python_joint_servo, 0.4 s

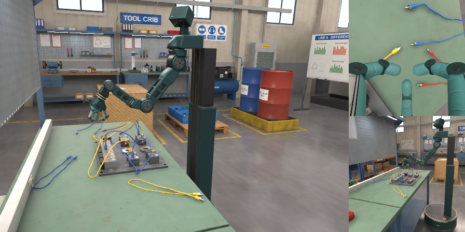R joints -4 32 96 -1 -93 137, 595 -31 979, 9 -45 -89, -80 -56 20, 25, tips 0 -21 137, 18 10 136, -18 10 136. Torso joints 700. Base. Camera 682 1664 1414, -33 -91 -24, -94 33 2
arm.servo_j([-0.074, 0.563, 1.676, -0.022, -1.617, 2.398])
arm.gripper.move(0.025)
arm.move_thumb(0.000, -0.021, 0.137)
arm.move_index(0.018, 0.010, 0.136)
arm.move_middle(-0.018, 0.010, 0.136)
torso.move(0.700)
base.move(0.000, 0.000, 0.000)

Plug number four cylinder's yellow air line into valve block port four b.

arm.servo_j([-0.121, 0.490, 1.429, -0.156, -1.321, 2.449])
arm.move_thumb(0.000, -0.021, 0.136)
arm.move_index(0.018, 0.011, 0.136)
arm.move_middle(-0.018, 0.011, 0.136)
